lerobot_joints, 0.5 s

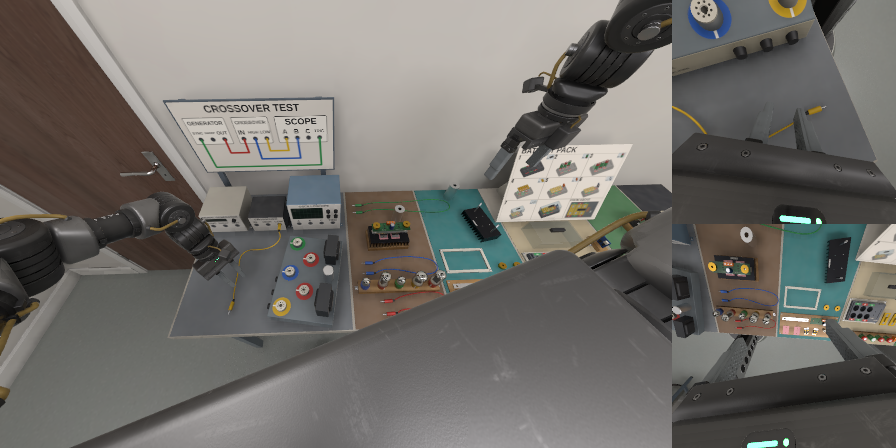R joints -5 133 -11 121 -52 28 128, 348 -529 1284, 0 0 -100, 0 -100 0, 110. L joints 76 23 -113 74 -62 20 -4, 474 181 940, -36 -23 -91, -54 84 0, 29. Torso joints 936. Base. Camera 118 -24 1621, 54 -20 -82, -34 -94 0
{"right_j1.pos": -5.2, "right_j2.pos": 133.5, "right_j3.pos": -11.0, "right_j4.pos": 120.8, "right_j5.pos": -51.7, "right_j6.pos": 28.1, "right_j7.pos": 128.4, "right_grip.pos": 100, "left_j1.pos": 76.4, "left_j2.pos": 22.5, "left_j3.pos": -112.8, "left_j4.pos": 74.4, "left_j5.pos": -61.6, "left_j6.pos": 20.1, "left_j7.pos": -4.4, "left_grip.pos": 27, "t1.pos": 935.7, "forward.pos": 0.0, "left.pos": 0.0, "turn_left.pos": 0.0}

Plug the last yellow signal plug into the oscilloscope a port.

{"right_j1.pos": -5.2, "right_j2.pos": 133.5, "right_j3.pos": -11.0, "right_j4.pos": 120.8, "right_j5.pos": -51.7, "right_j6.pos": 28.2, "right_j7.pos": 128.5, "right_grip.pos": 100, "left_j1.pos": 79.8, "left_j2.pos": 14.9, "left_j3.pos": -128.2, "left_j4.pos": 74.6, "left_j5.pos": -63.8, "left_j6.pos": 23.2, "left_j7.pos": -35.8, "left_grip.pos": 27, "t1.pos": 935.3, "forward.pos": 0.0, "left.pos": 0.0, "turn_left.pos": 0.0}
